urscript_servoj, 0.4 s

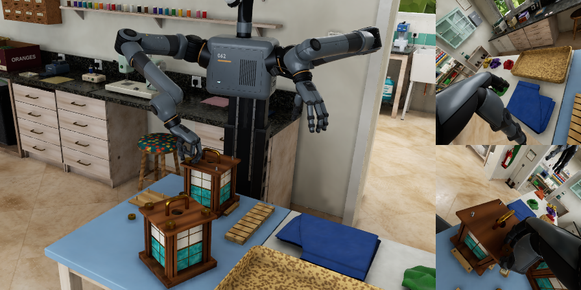R joints 86 64 -100 116 114 -33 -42, 477 -66 201, 0 -3 -100, -5 100 -3, 29, tips 17 24 123, 26 70 125, 6 70 124, -13 40 65. L joints 48 110 -37 127 -104 81 -96, 451 337 390, 0 -1 -100, -71 -70 1, 96, tips 17 13 122, 29 -106 123, 6 -107 125, -18 -107 121. Torso joints 777. Base. Camera 1789 485 824, -88 -29 -37, -33 94 3
servoj([1.5079, 1.1107, -1.7527, 2.0201, 1.9911, -0.5778, -0.7389]) # right
rq_move(177) # right
set_thumb([0.017, 0.024, 0.123]) # right
set_index([0.026, 0.070, 0.125]) # right
set_middle([0.006, 0.070, 0.124]) # right
set_ring([-0.013, 0.040, 0.065]) # right
servoj([0.8292, 1.9281, -0.6486, 2.2152, -1.8197, 1.4194, -1.6725]) # left
rq_move(0) # left
set_thumb([0.017, 0.013, 0.122]) # left
set_index([0.029, -0.106, 0.123]) # left
set_middle([0.006, -0.107, 0.125]) # left
set_ring([-0.018, -0.107, 0.121]) # left
set_torso([0.777])
set_base([0.000, 0.000, 0.0000])

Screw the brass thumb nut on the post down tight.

servoj([1.3992, 0.8981, -1.5292, 1.7030, 2.2138, -1.1669, -1.5230]) # right
set_index([0.025, 0.070, 0.125]) # right
set_ring([-0.013, 0.040, 0.066]) # right
servoj([0.8296, 1.9314, -0.6484, 2.2129, -1.8159, 1.4173, -1.6761]) # left
set_torso([0.776])
set_base([0.000, 0.000, 0.0001])
